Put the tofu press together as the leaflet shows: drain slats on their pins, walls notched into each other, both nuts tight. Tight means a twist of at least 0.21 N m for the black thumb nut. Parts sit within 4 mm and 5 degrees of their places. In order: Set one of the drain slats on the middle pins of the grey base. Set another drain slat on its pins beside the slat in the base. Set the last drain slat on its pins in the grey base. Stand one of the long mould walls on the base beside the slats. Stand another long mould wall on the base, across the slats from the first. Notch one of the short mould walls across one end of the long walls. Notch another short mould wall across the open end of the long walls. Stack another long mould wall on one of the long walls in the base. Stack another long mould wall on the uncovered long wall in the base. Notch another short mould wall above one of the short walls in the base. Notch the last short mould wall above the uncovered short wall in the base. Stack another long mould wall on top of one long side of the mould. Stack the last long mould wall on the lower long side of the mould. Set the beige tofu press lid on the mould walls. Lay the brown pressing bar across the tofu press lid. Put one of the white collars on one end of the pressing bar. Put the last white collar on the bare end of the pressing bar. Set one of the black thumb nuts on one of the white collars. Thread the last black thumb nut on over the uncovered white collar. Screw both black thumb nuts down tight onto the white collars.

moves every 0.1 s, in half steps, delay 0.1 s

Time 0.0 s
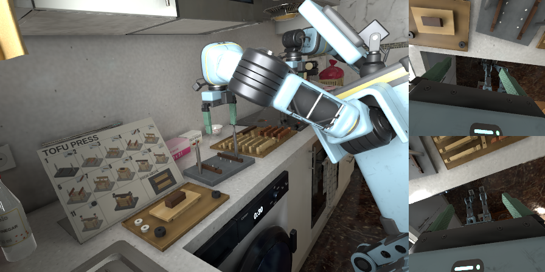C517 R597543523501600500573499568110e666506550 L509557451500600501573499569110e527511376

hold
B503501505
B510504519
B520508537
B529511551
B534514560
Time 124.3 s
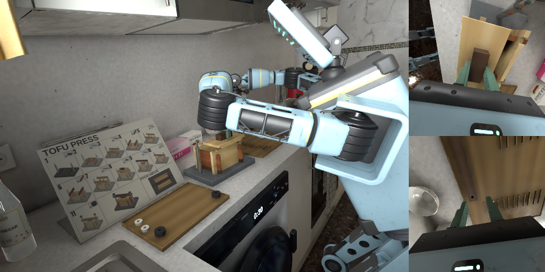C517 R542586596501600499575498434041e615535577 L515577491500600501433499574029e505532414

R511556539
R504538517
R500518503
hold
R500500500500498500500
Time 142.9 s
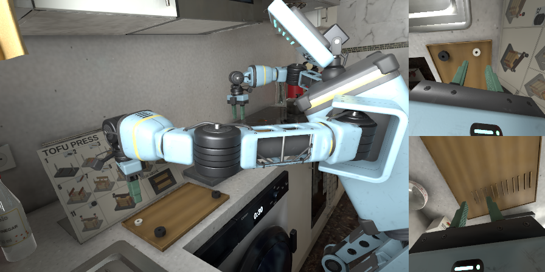C517 R540581577500600500567500426042e617530577 L438595412500600500447500585039e503546369

L500518500
hold
hold
hold
L500514500
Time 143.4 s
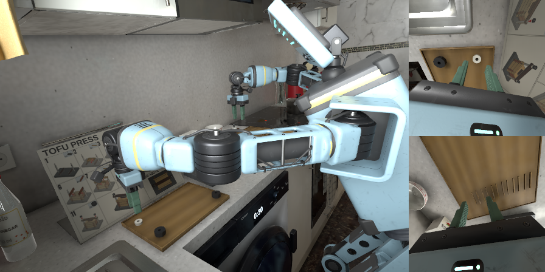C517 R540581577500600500567500426042e617530577 L437601411499600500446500584039e502548368

L500530500503500500500
L500542500
L499548501
L499544501
L500532500500500500461
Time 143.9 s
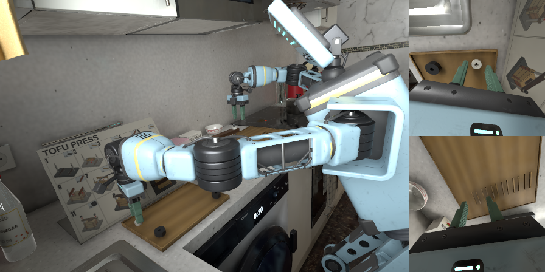C517 R540581577500600500567500426042e617530577 L437610412500600501446499584039e502552368

L500516500
L500506500
hold
L500500500
L500490500
L501478501
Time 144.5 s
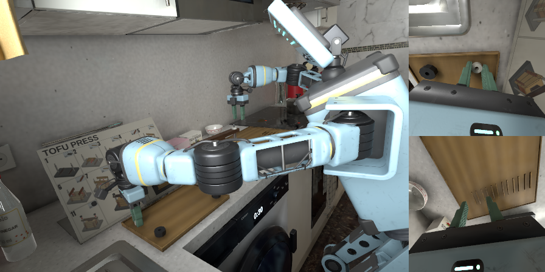C517 R540581577500600500567500426042e617530577 L437613412500600501446499584023e502554368

L503460505500502500500
L508446512500506500500
L522430533500518500500
L536422556500530500500
L550426576500540500500e496466520
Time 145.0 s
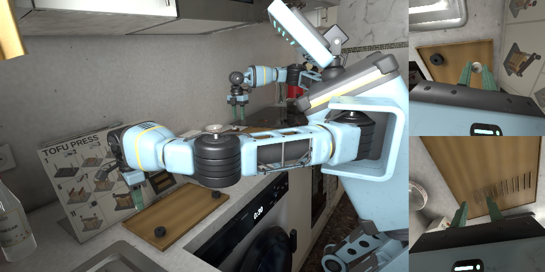C517 R540581577500600500567500426042e617530577 L442597418499600501457499590023e502548369

L556436587499546499500e497468527
L556448590499548499500e495472539
L556454590501546499500e494474543
L558460591501546499500
L561468591500548497500
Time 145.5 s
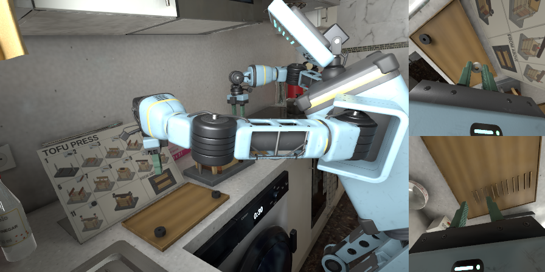C517 R540581577500600500567500426042e617530577 L456584440500600501494499600023e501541376

L558460594501548501500
L559464593500546500500
L562462595501546499500e503476569
L561462597501544499500e509472575
L555464589500538500500
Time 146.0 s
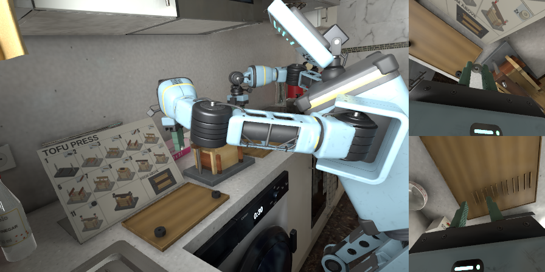C517 R540581577500600500567500426042e617530577 L472574465501600501538499593023e501536393

L550470576500530500500
L536480556501518501500
L522488533
L509494514
L502496504
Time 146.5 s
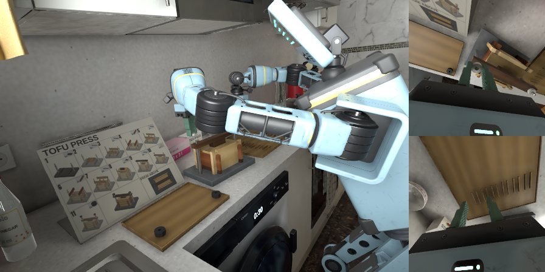C517 R540581577500600500567500426042e617530577 L483568481500600501554499584023e504532408

hold
L500500500
L501502499
L508504494499500499500
L514508491
L514510491
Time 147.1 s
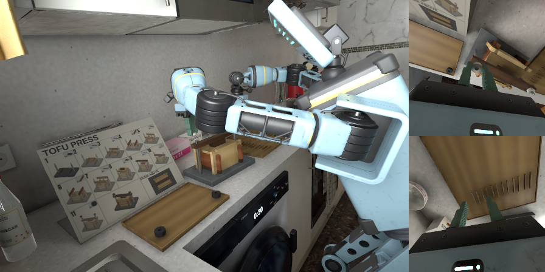C517 R540581577500600500567500426042e617530577 L484568480501600501554499584023e503532407

L508512494
L503512497
L500512500
L500512500
L500514500
